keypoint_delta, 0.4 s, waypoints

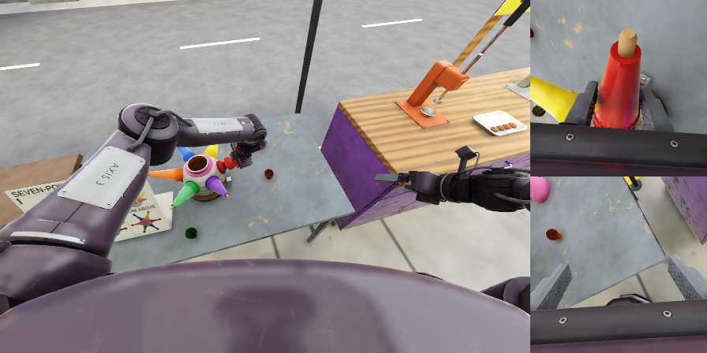R 397 471 273, -26 80 54, 92 37 -10, 110. L -130 639 495, -35 87 34, 38 46 -80, 46. Base. Head 0 57. Camera 1560, 0 84 54, 100 0 0

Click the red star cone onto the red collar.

R500500500501501501501500501 L478510495497498504501503497 B500500500
